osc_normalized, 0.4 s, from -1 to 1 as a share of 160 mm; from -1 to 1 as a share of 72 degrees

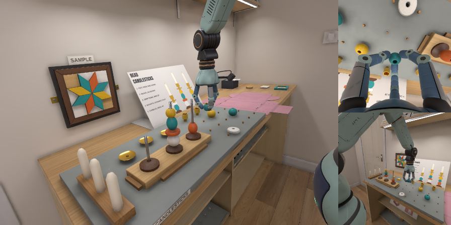R 438 -152 910, 0 1 -100, 22 97 1, 25, tips 0 -19 146, 18 10 146, -19 11 146. Base. Camera 87 421 1109, 68 -67 -31, -72 -69 -9

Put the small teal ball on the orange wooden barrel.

[-0.089, 0.405, 0.399, -0.001, 0.005, -0.121, 0.85, 0.000, 0.000, 0.000, 0.000, 0.000, 0.000, 0.000, 0.000, 0.000, 0.000, 0.000, 0.000]
